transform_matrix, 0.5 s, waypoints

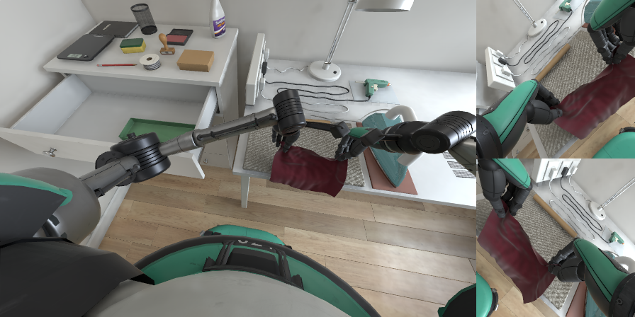R 417 -252 103, -17 4 -98, 96 25 -16, 0, tips 19 45 124, 23 55 127, 5 42 123, -13 47 122, -27 49 109. L 427 -84 103, -17 -2 -99, -96 24 16, 0, tips 14 -40 125, 21 -52 126, 4 -48 125, -13 -47 122, -28 -49 110. Base. Camera 126 12 533, 48 10 -87, 17 -99 -2
right matrix: -0.238 0.956 -0.170 0.417 0.968 0.248 0.039 -0.252 0.079 -0.155 -0.985 0.103; gripper: 0.000; thumb: 0.019 0.045 0.124; index: 0.023 0.055 0.127; middle: 0.005 0.042 0.123; ring: -0.013 0.047 0.122; little: -0.027 0.049 0.109
left matrix: -0.234 -0.958 -0.167 0.427 -0.970 0.241 -0.018 -0.084 0.058 0.158 -0.986 0.103; gripper: 0.000; thumb: 0.014 -0.040 0.125; index: 0.021 -0.052 0.126; middle: 0.004 -0.048 0.125; ring: -0.013 -0.047 0.122; little: -0.028 -0.049 0.110
base: 0.000 0.000 0.000

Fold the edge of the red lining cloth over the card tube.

right matrix: -0.228 0.928 -0.296 0.470 0.968 0.249 0.033 -0.251 0.104 -0.279 -0.955 0.064; thumb: 0.019 0.073 0.109; index: 0.019 0.032 0.117; middle: 0.005 0.038 0.121
left matrix: -0.227 -0.929 -0.291 0.479 -0.969 0.244 -0.024 -0.082 0.094 0.276 -0.956 0.064; thumb: 0.017 -0.061 0.117; index: 0.020 -0.040 0.121; middle: 0.004 -0.043 0.122; little: -0.028 -0.050 0.109
